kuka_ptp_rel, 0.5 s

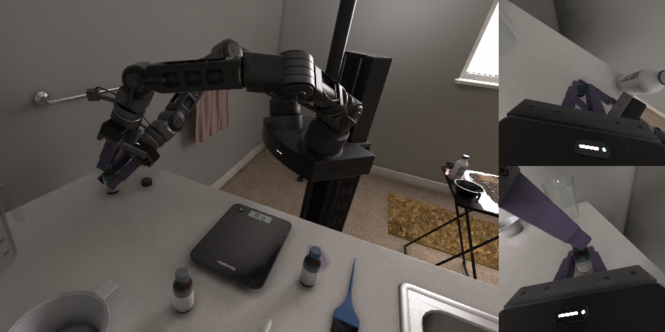R joints -17 68 5 73 -14 -13 -15, 757 169 39, 72 54 -44, 60 -80 0, 31. L joints 21 54 43 64 -53 52 -2, 753 165 95, 44 -20 -88, -42 -91 0, 21. Torso joints 595. Camera 629 865 456, -33 -81 -48, -94 34 8

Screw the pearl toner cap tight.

R: PTP_REL {A1 -0.06, A2 -0.06, A3 -0.06, A4 0.10, A5 0.06, A6 -0.07, A7 0.00}
R: GRIP(0.0)
L: PTP_REL {A1 -0.19, A2 10.16, A3 8.63, A4 -19.42, A5 7.01, A6 15.11, A7 -39.25}
L: GRIP(0.0)
